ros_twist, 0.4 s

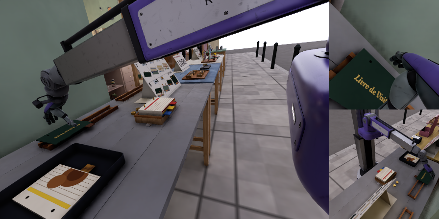R 876 121 850, 1 -15 -99, 97 22 -3, 93, tips 15 -31 109, 21 123 105, 4 125 109, -12 125 106, -30 119 83. Base. Camera 176 306 1107, 57 -73 -39, -81 -57 -12

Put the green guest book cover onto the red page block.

twist: {linear: {x: 0.001, y: 0.001, z: -0.031}, angular: {x: 0.00, y: 0.00, z: 0.00}}
gripper: {position: 0.093}
thumb: {thumb_x: 0.000, thumb_y: 0.000, thumb_z: 0.000}
index: {index_x: 0.000, index_y: 0.000, index_z: 0.000}
middle: {middle_x: 0.000, middle_y: 0.000, middle_z: 0.000}
ring: {ring_x: 0.000, ring_y: 0.000, ring_z: 0.000}
little: {little_x: 0.000, little_y: 0.000, little_z: 0.000}
cmd_vel: {linear: {x: 0.000, y: 0.000}, angular: {z: 0.000}}
